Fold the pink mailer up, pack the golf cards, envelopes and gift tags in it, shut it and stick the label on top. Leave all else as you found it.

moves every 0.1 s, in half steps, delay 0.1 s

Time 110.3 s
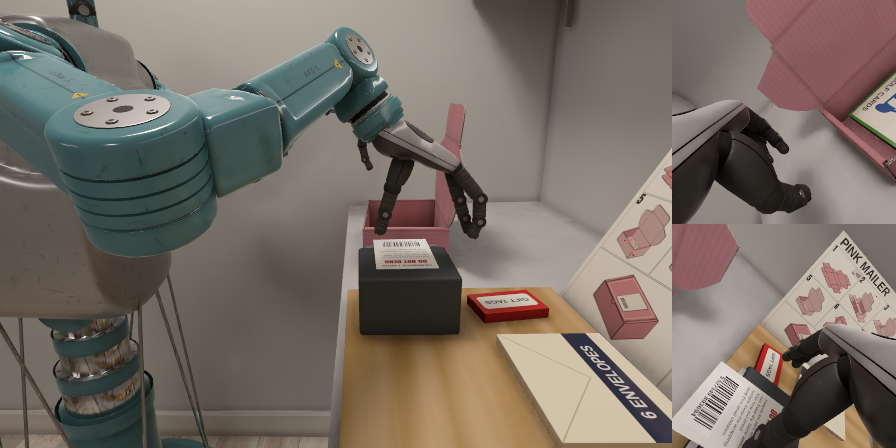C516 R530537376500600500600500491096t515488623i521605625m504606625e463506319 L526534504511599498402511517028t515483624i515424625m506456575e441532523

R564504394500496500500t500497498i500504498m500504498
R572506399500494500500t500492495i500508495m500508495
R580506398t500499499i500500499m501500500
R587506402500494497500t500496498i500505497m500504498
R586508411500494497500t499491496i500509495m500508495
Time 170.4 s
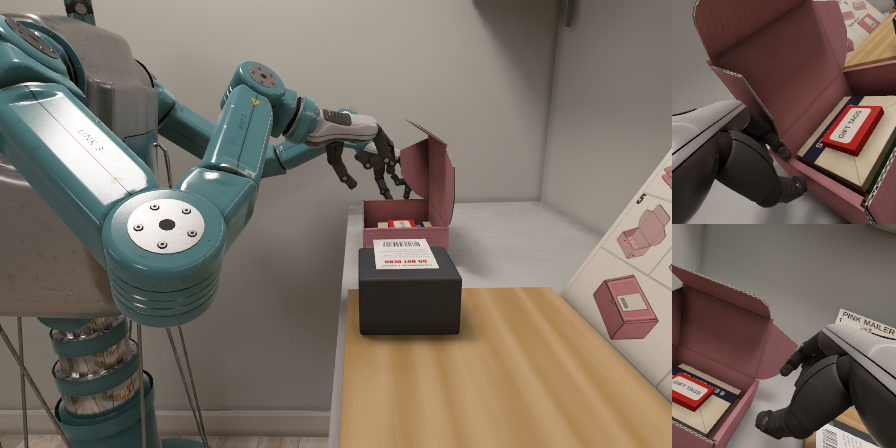C516 R515527416524587542597477492035t515513624i515581625m506544574e464527335 L533550487513594469416527547014t515474624i515433625m506456575e441535519

R553522474501506536500t500496500i500504500
R544518483502506526500
R524510492502504513500
hold
R504502502
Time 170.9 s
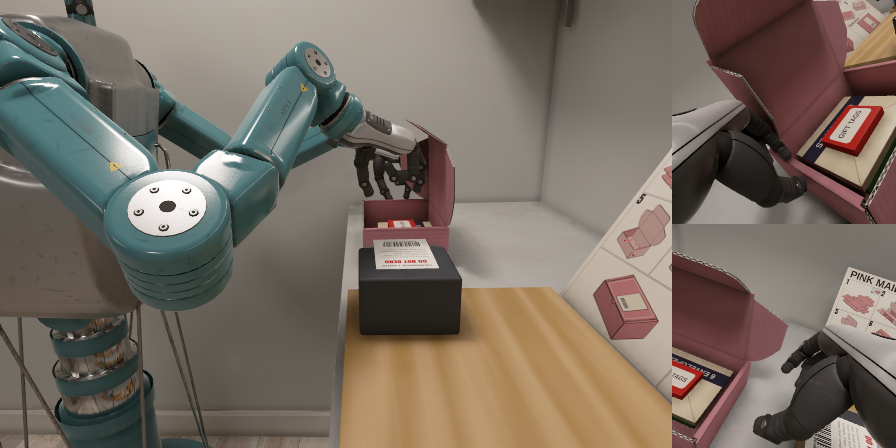C516 R521530413511589543599493489039t515510624i515584625m506544574e466524335 L533550487513594469416527547014t515474624i515433625m506456575e441535519

hold
Li499494501
hold
R529506499502500503500
R572512497507500507500
R595518495513500508500
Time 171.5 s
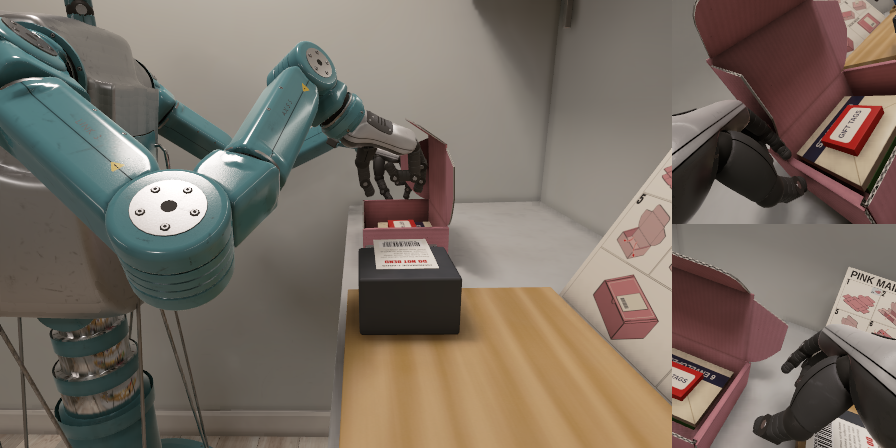C516 R524530413510589544599494488039t515510624i515584625m506544574e467524336 L533550487513594469416527547014t515474624i515432625m506456575e441535519

R594518497513502508500 Li499495502
R573516499511504505500
R551514503508504501500
R531514512506504498500 Li498494501
R512514531502506496500
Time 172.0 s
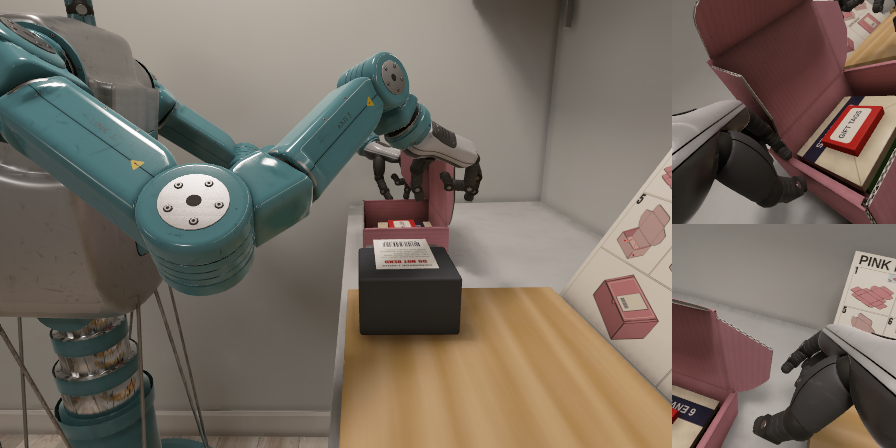C516 R543534413507585552599500486039t515510624i515584625m506544574e470524342 L533550487513594469416527547014t515474624i516433626m506456575e441535519

R499514543501508494500
R493512545500506490500
R483512532499504488500e493514507
R472514515498500487500 Li498494500
R464514501498496484500
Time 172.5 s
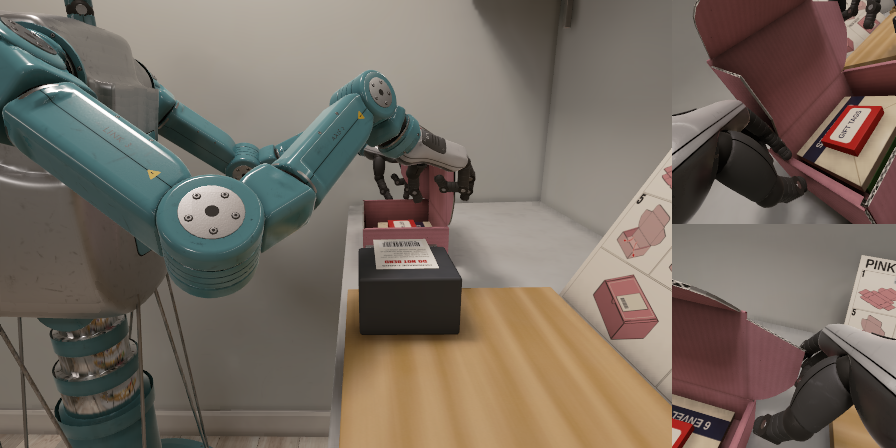C516 R540536422516584552598493482039t515510624i515584625m506544574e469528345 L533550487513594469416528547014t515474624i515433626m506456575e441535519

R458514500497492482500
R458516503497492482500
R463516507498494484500i500498500
R469518512499496486500i500497500
R473522517498494484500
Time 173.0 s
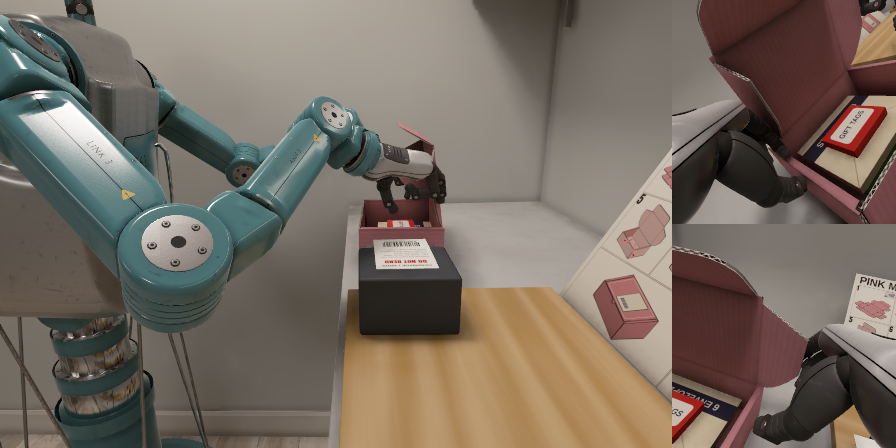C516 R529540422528581552596475487041t515510624i515586625m506544574e461534339 L533550487513594469416527547016t515474624i514430625m507456575e441535519

R475526528496494478500i500496500 Lt500498500i500500501
R478530538494492467500i501495501 Lt501491498i502509498m500500498
R483528542495492462500 Lt501484496i503517496m500500497
R491522539494492465500i502494501e474530516 Lt501485496i502518495m500500497
R494514522495494479500t500503500i501496500e489512505 Lt501491497i502516496m500500497
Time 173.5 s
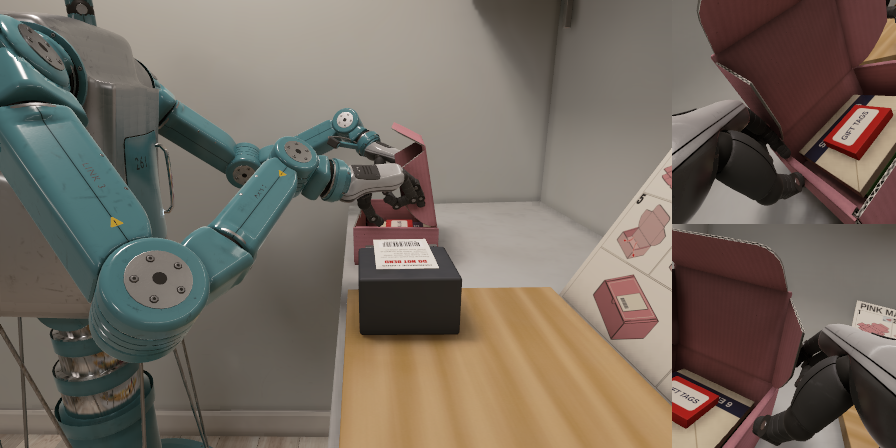C516 R524544429545573550587451493040t515509624i514586626m506544574e453543342 L534550487514594469416528546005t515464622i515432625m507456572e441535519

R492502496493496497500t501514499i502487499m500500498 L494532499t502498500i502513497m500500497
R492494469489498513500t502527496i503473496m500500497 Lt502503501i502509498m500500497
R490480448486500522500t503539489i505461489m500500497 Lt502506502i501507499m500500497
R491474443484500526500t499494501i499505501m500500502 Lt501508502i500505499m500500497
R495472449483498527500i498520504m500500502 Lt501508502i500504500m500500497
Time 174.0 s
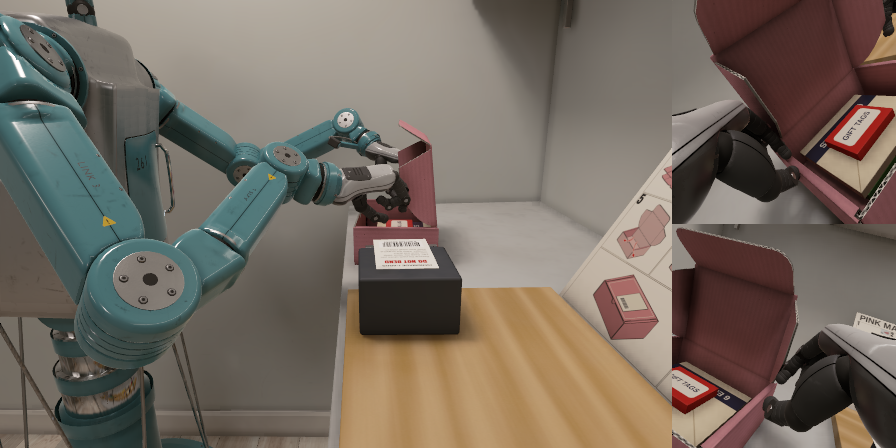C516 R521542423541580545589455499000t517541619i518553620m506544571e456536334 L534550487514594469416528546004t515463622i516433625m507456568e441535519

R510468463483496524500t499481505i498518505m500500502 Li500503500m500500499
R532464479482492520500t500494501 Lt500504501i500503500m500500502
R557456491484490516500t500504500i500497500 Lt500503501m500500503
R578450498485486513500t500503500i500496500 Lt501500500i501505500
R569458500489488508500e546450523 Lt501498499i501507499
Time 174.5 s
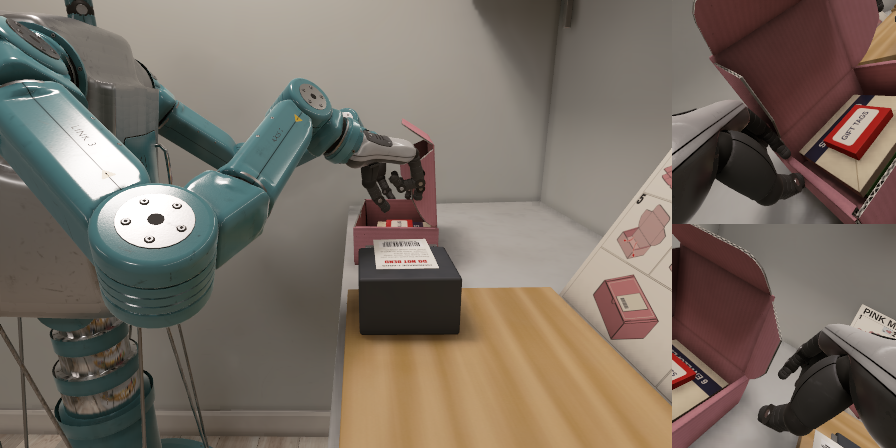C516 R528533415523591534596473510021t515523624i515573626m506544574e468522335 L533550487514594469416528546012t515470624i515431625m507456568e441535519

R537478500i500498500 Lt501496499m500500498
Lt501496499i501509499m500500497
R503502500500500500500 Lt501493499i502512498
Lt501493498m500500497
Lt501497499i501509498m500499498
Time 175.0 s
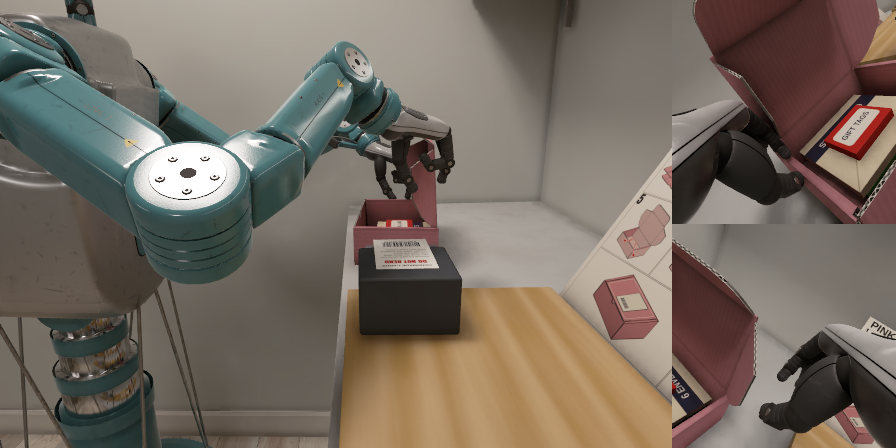C516 R535528415519593531596476515019t515523624i516571626m506544574e471518336 L534550487514594469416528546005t515464622i516433625m507456565e441535519

Re495520514 Lt500502501i500507499m500499498
Re493540527 Lt500505501i500505499m500499500
R502504503e490548537 Lt500506501i500504499m500500502
Re489548540 Li501503500m500501503
R503502500e490540537 Lt501504501m500501504
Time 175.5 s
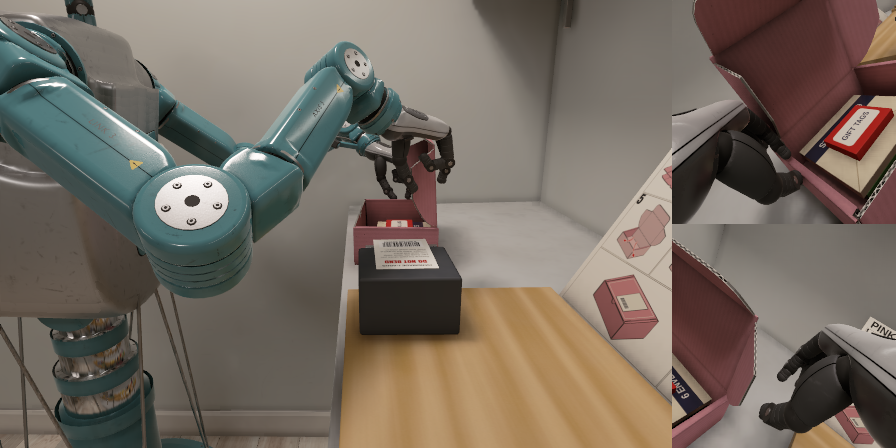C516 R535528415519593531596476515019t515523624i516571626m506544574e469527343 L533550487514594469416528546010t515469623i515432625m507456565e441535519

Re495524524 Lt501499500i501507499
Lt501494499i501511498m499500500
Lt501493499i501512498m500500497
Lt501494499
Lt501498499i501510498m500500497
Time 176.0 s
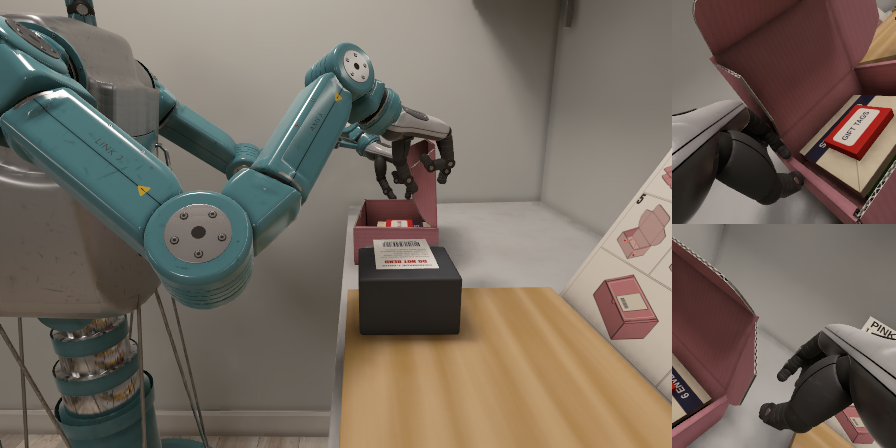C516 R535528415519593531596476515019t515523624i516571626m506544574e468530346 L534550487514594469416528546007t515466623i515432625m506456566e441535519

R504502502t500499500i499500500 Lt501501500i501507499m500499498
R522496514498500511500i500501500 Lt501503501i501505499m500499500
R547486530498502524500 Lt501504501i501504499m500500502
R550482543496502525500t500499500i500501500 Lt500504501i500503500m500501503
R537486545497500520500 Lm500501503
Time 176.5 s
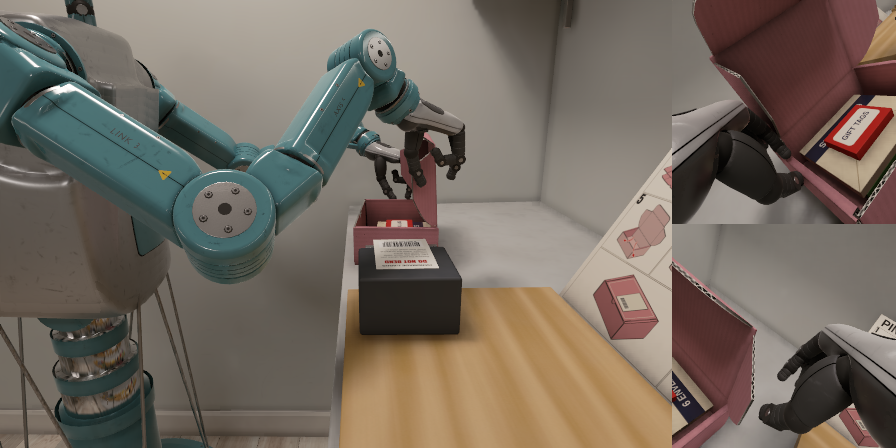C516 R541526420507595529598488515021t515522624i515572626m506544574e475524355 L534550487514594469416528546010t515469623i515432625m507456566e441535519

R517494547 Lt501500500i500506500m500500503
R500500552 Lm500500501
R483504549499498496500 Lt501500500i501505499
R470508544501498492500t501502500i500498500 Lt501501500i501504499
R459512529505496479500t502504500i500495499 Li500503500m500500501
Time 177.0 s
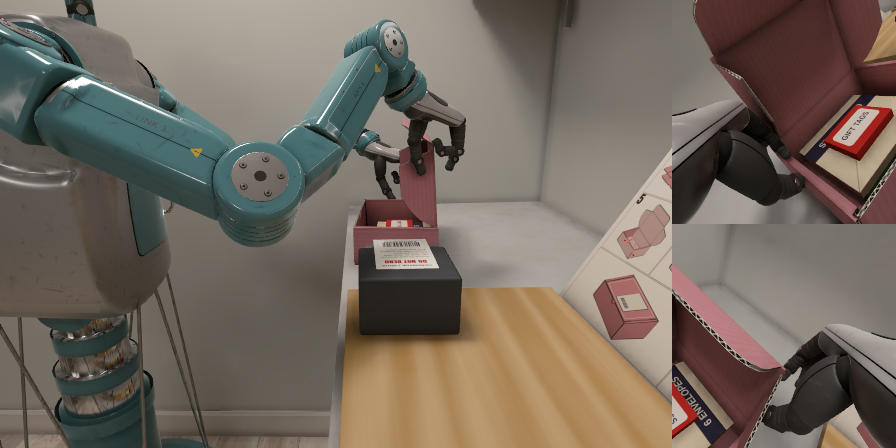C516 R538525433507595529598488516020t512523624i515571626m506544574e478522364 L533550487514594469416528546011t515470624i515432625m507456568e441535519

R451518518506492464500t503501500i500498499 Lt500499500i500505500
R447524511508490460500t504500501 Lt500495499i501509499
R445528510509492461500t505499500i500501500 Lt501493499i502511498m500499498
R449534507510490466500 Lt501496499i501509498m500500497
R449540507509482469500t505499500i500499500 Lt501501500i501506499m500500497
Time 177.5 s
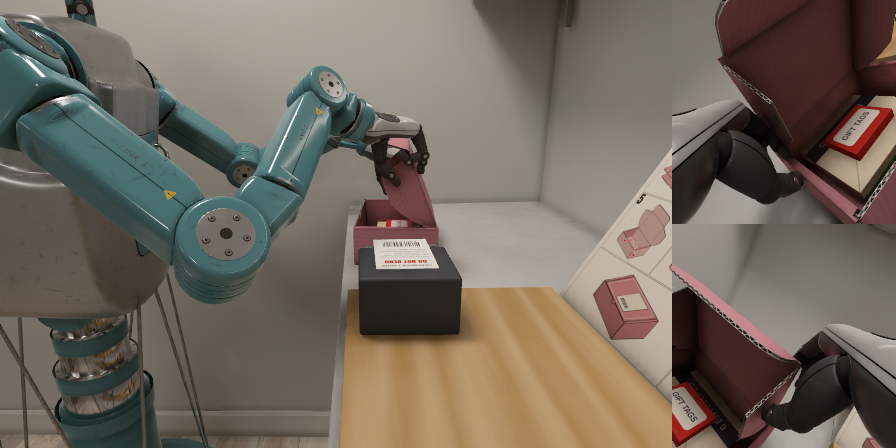C516 R527530435534587536588457521020t514523624i515572625m506544574e465537354 L534550487514594469416528546007t515466623i515433625m507456566e441535519

R452546505509476471500i500498500 Lt500503500i500504499m500500499
R458548503510474473500i500499500e436526438 Lt500504501i500503500m500500501
R472538503507480483500t501505499i501494499 Lm500500502
R487520502t501511498i502488498m500500497 Lt501500500i501506499m500500502
Rt501517496i503482496 Lt501500500i501505499
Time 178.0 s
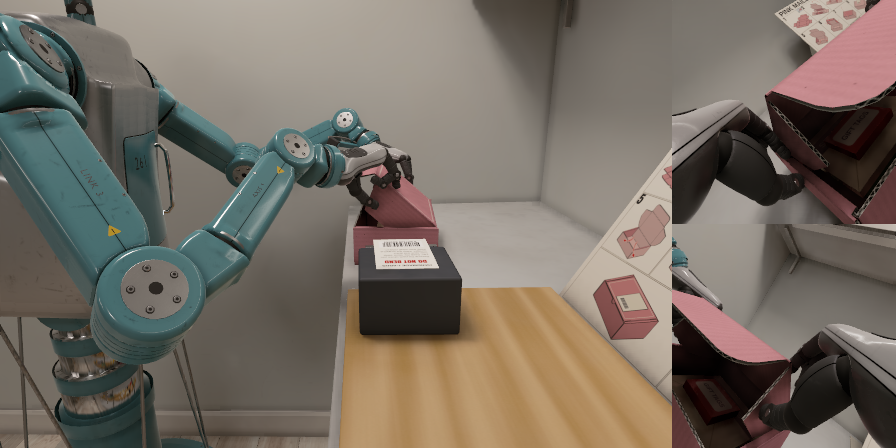C516 R519538435543577548574440531019t515525624i515573625m506544573e453543342 L533550487514594469416528546011t515470624i515432625m507456567e441535519

Rt502518495i503480495m500500497
Rt502511497i502485496m500500497 Lt501499500i501506500
Rt502503500i501493499m500500497 Lt501495499i501509499
Rt502500501i500495499m500500497 Lt501493498i501511498m500499498
R500502503496494505500t501499501i500498500m500500499 Lt501497499i501509498m500500497
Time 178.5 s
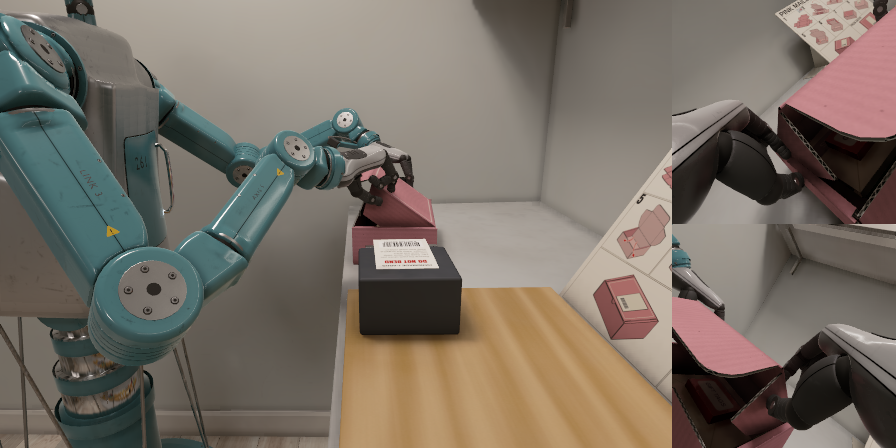C516 R519538435543577548574440531007t514533622i516566624m507544568e453543342 L533550487514594469416528546008t515467623i515432625m507456567e441535519

R500498500485480521500t500501500i500499500m500500501 Lt501501500i501506499m500500497
R500492497472470537500t500502499m500500502 Lt501503501i501505499m500500499
R500488497465468540500t501501499i500499499 Lt501503501i501504500m500500502
R502486499465470537500t501502499i500497499
R501486502466474535500t501500500i501497499 Lm500500503
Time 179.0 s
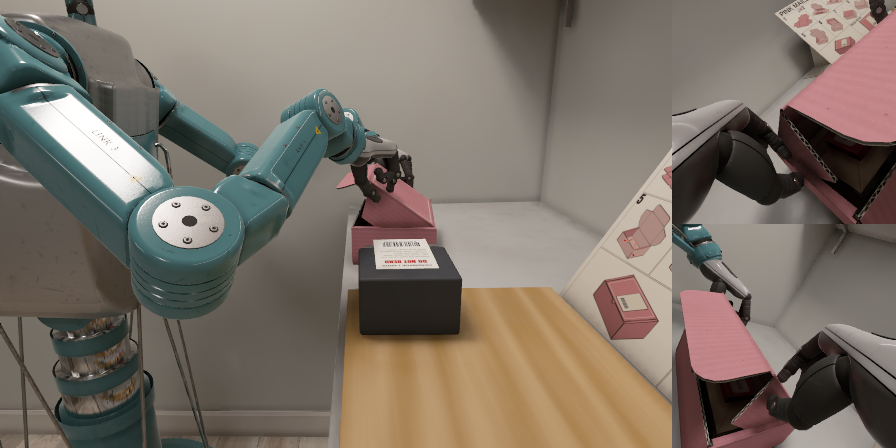C516 R518536434510594534576471559008t513534622i515569625m507544569e469524341 L533550487514594469416528546010t515469623i515432625m507456566e441535519

R500488503466480532500t500497500i501500499 Lt500502501i500504500
R499490506469486529500t501489501i501505500m500500502 Li500503500m500500502
R499490506473492527500t501492501i501503500 Lt501502501i500502500m500500502
R499490508473498527500t501488502i501507501m500500503 Lm500500502
R500492510474504529500 Lt500501500m500500502
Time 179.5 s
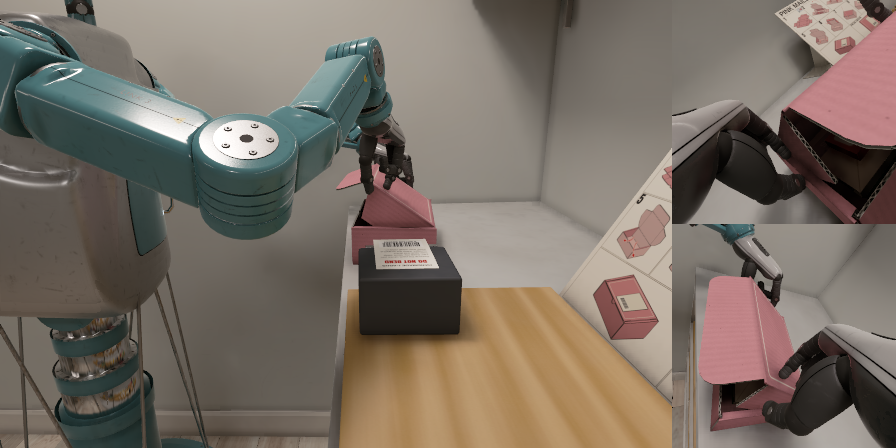C516 R516533434482598507571509570021t515524623i516576625m507544572e481511353 L533550487514594469416528546012t515471625i515432625m507456569e441535519

R499492513475512528500t500490501i500509501m500500502 Lt500501500i500502500m500500502
R499494513478516524500t500495500i500506500
R499494516484520519500t500493500i500509500 Lm500500502
R497496520492528513500i500506500m500500501 Li500502500
R494498529499542506500t501493500i501508500
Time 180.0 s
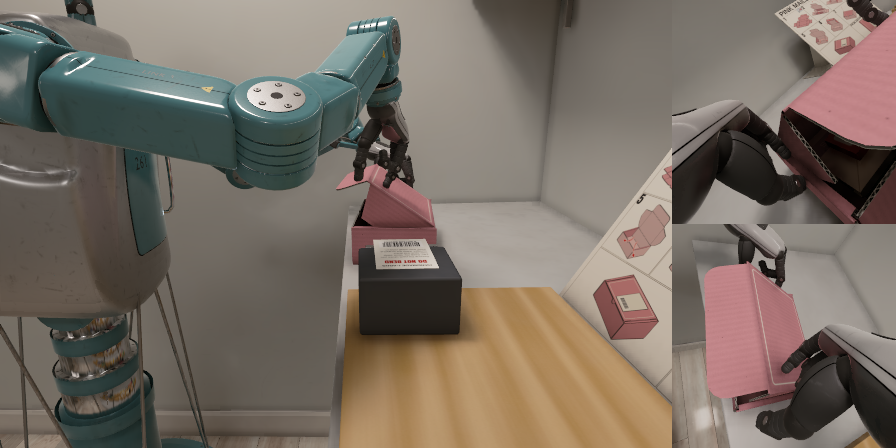C516 R514530438462593497579534551039t514512624i515588625m507544574e485504365 L533550487514594469416528546013t515472624i515432625m507456572e441535519

R492498543503554500500 Lt500501500
R494500556506562498500t501495500i501505499
R496502567509562491500t500499500i500500499
R497506574510554476500i499496500e502490540 Lt500499500
R498512573508542460500t499503500i499494501e501486539 Lt501498500i501504500
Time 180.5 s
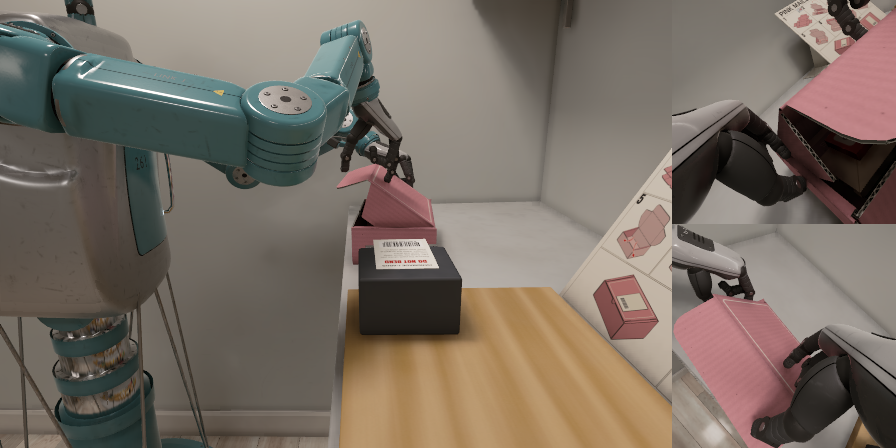C516 R513530455479596520598520506044t515508624i515590625m507544574e485505375 L533550487514594469416528546013t515472624i515432625m507456572e441535519

R498518563506530446500t500503500i500494501e496498540 Lt501498499m500500499
R498518548505520442500t501511500i501488501m500500498e494510536 Lm500500498
R497516527503510449500t501515499i501484499m500500497e496512518 Li500503500
R500514510500502456500t500507500i500493500m500500497 Lt500499500i500505500
R503516500498498460500t500505500i500494500m500500497 Lt501495499i501509498m500500498
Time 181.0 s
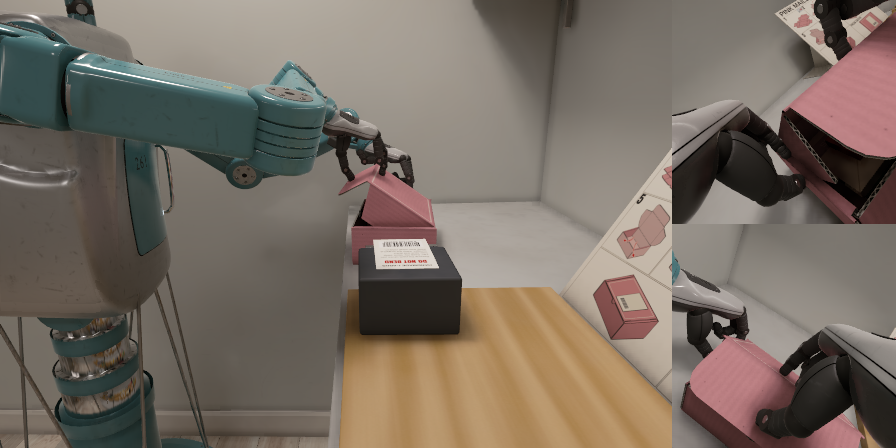C516 R514533464523595523597478494027t516519624i516577625m507544572e484506382 L533550487514594469416528546012t515471624i515432625m507456570e441535519

R505518496497498455500t500504500i500496500 Lm500500497
R509522496496496444500t500501500i500499500m500500501 Lt501497500i501507499
R512524496496494436500t500498500i500501500m500500503e496514498 Lt500499500i500506499m500500497
R512522496497492445500t499496500i499503500m500500504e498510497
R514518495498492457500t499499500i499500500e498508494 Lt500501500i500505499
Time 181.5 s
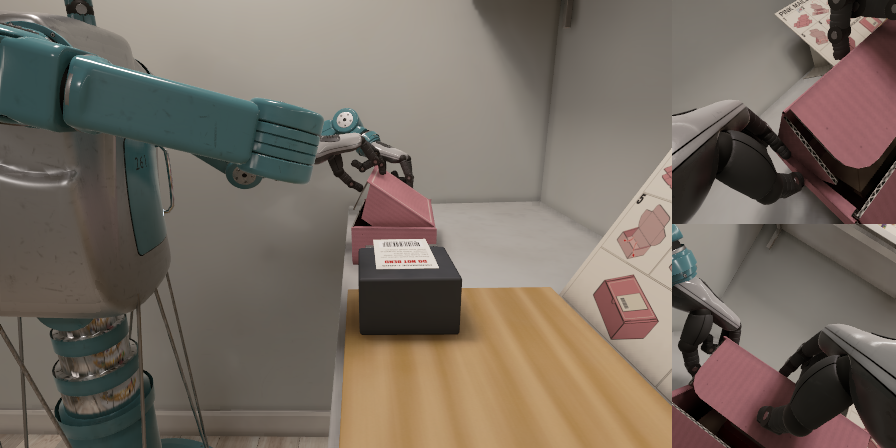C516 R516536464564573524576434499028t516518624i515576626m507544573e483509381 L533550487514594469416528546009t515468623i515432625m507456566e441535519

R513516493499492468500i500499500 Lt501502501i501504500m499500501
R511512495499494478500 Lt501503501i501503500m499500502
Lm500500503
R510508497498500497500t499502501 Li500503500m500500503
Lt500501500m500500503
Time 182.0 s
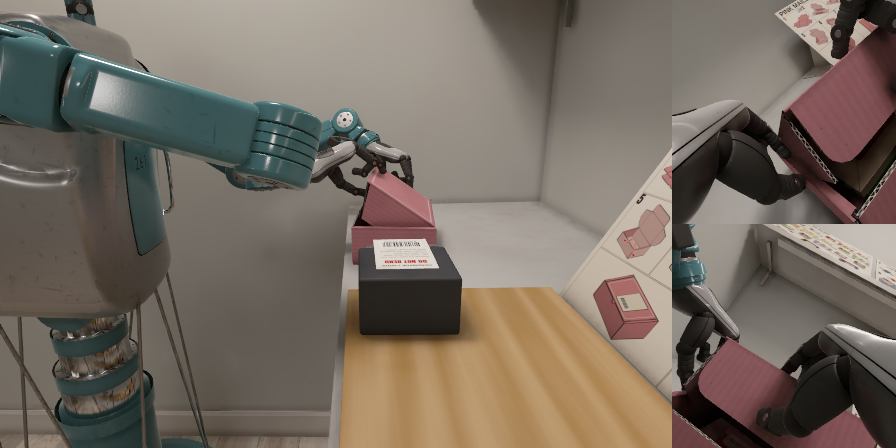C516 R516537463574561528563422503027t516518625i515576626m507544574e483510380 L533550487514594469416528546012t515471624i515432625m506456569e441535519

Rt498502500 Lt500501500i500502500
Lm500500502
R509508496500500500500t499503500i500499500 Lt500501500m500500502
R504516495499498496500t500507499i500494499m500500499 Lt501500500i500503500
R496524495498494494500t500514497i501486497m500500497 Lt501497499i501506499m500500499
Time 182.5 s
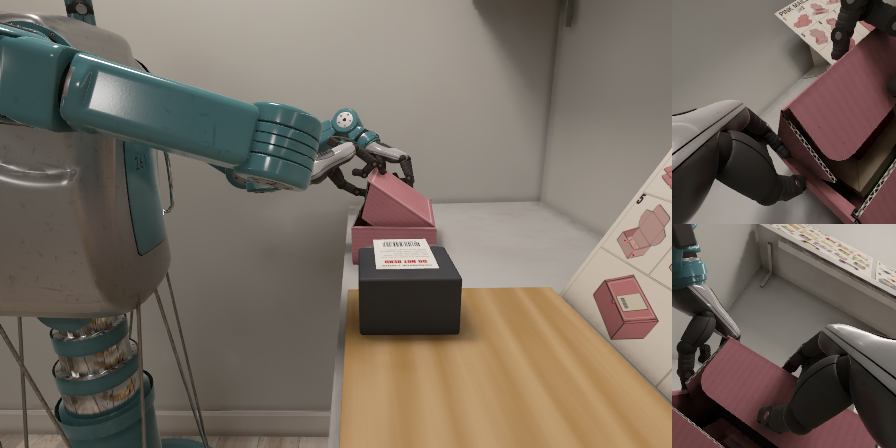C516 R516538463575560529562421503024t516521625i515575626m507544574e483511380 L533550487514594469416528546013t515472624i515431625m506457572e441535519

R495530496499494496500t502527492i503473492 Lt501495499i501508499m500500497
R493530497498498504500t503536486i505463486m500500497 Lm500500497
R492528499496500522500t502529488i505470488m500500497e500504497 Lt500494498i501511498m500500497
R493522500497502537500t500521492i503476491m500500497e504494495 L497524502504502509500t501496499i501509499m500500497
R494514499496504540500t499511497i503484495m500500497 L499502516507502513500t501498500i501507499m500500497
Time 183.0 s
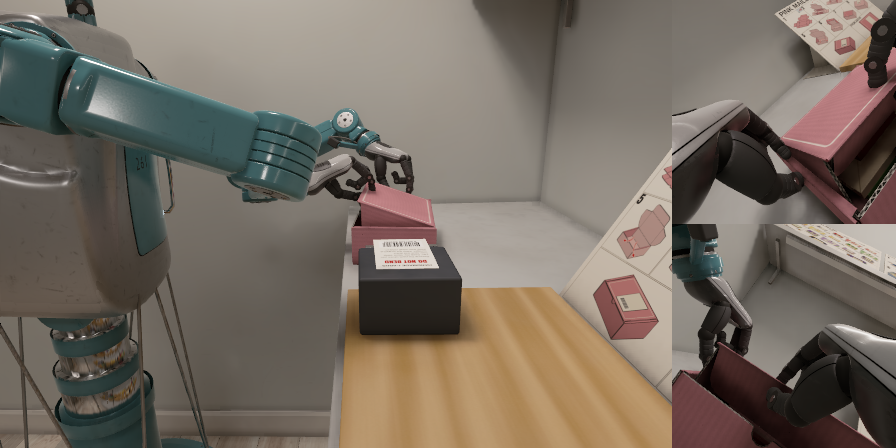C516 R513544463567568531570429505000t518539621i516561623m507544569e482513379 L533550487513594469416527547007t515467623i515432625m506457567e441535519

R496506498497506537500t499506498i501491497m500500499 L496478532507498513500t501501500i501506499
R496502498496506532500t500503498i500498498m500500501 L483456549505486504500t500507501i499500500m500499502
R495500496497508530500t500505498i499498499m500500502 L473446549505478494500t499507501i499495501m500500508
R494500495498506528500t501503499 L479468530
Rt500500499i499500500
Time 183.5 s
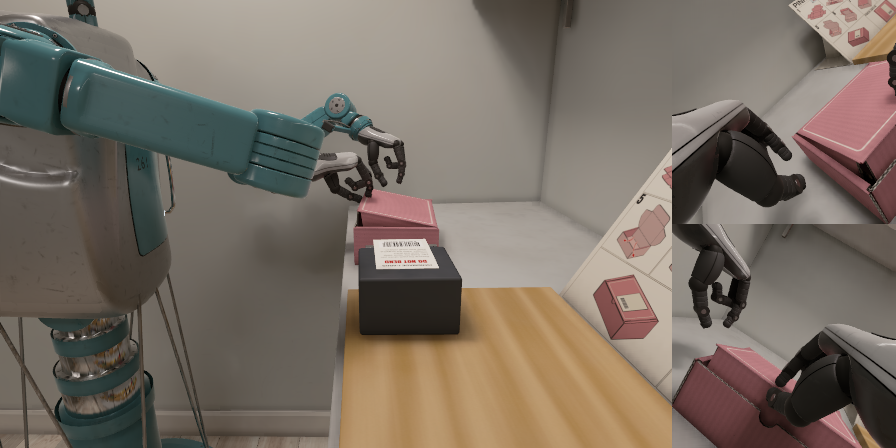C516 R510545462544586526589454502000t518541620i516562623m507544569e483512378 L529541497515596475411524539013t515473624i515433625m507457573e438534525

R502502499499500506500t500498500i500500499 Lm500500502
R500502500t500494501i500505500
Rt498486503i499511502m500500502
R500500500t498485503i499511502 L500500500
R500500500500500503500t498487503m500500502 L500498500499500498500
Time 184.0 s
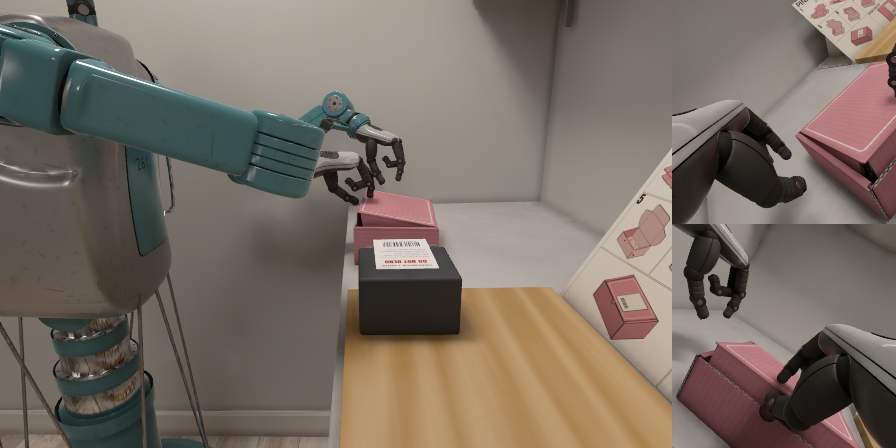C516 R510545462543586525589455502014t517528623i515571624m507544571e483512378 L529542497514596475411524539013t515473624i515433625m507457574e438533525

R496498498500502507500t499492502i500503501m499500503 L500496500498498494500
R494502495499504516500 L498498501498498494500
R493514490495504528500t499498500 L498500501498498497500
R496522491493502532500m500500501 L500500500
R497524492496500525500t500499500
